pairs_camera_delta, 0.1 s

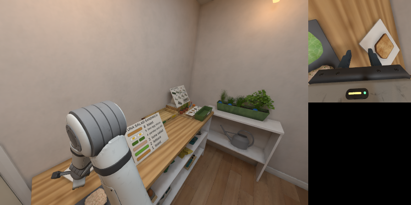R -424 430 571, -48 70 53, -38 -71 59, 47. Base. Camera 1597, 0 -94 -35

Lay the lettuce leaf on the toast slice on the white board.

position x=+26 y=+32 z=-56 rotation rx=-15.5 ry=-4.6 rz=+0.9 | base forward=+0 left=+0 turn_left=+0.0
